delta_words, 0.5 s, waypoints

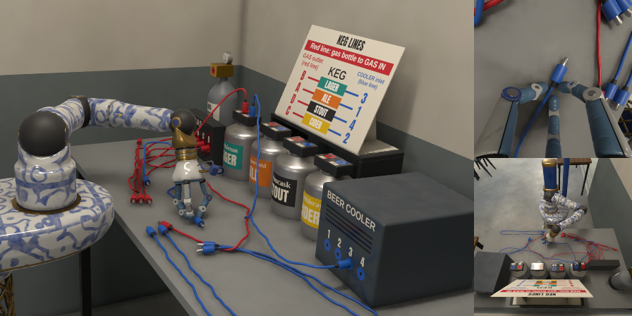R -77 703 1511, 17 92 -35, -91 1 -42, 17, tips 0 -18 147, 16 9 146, -11 8 144. Base. Camera 1478, 2 33 94, 100 -6 0

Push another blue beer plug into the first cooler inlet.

R down 5 near 1 tipaway 0 close 17t500508500i493495500m502497503 B500500500
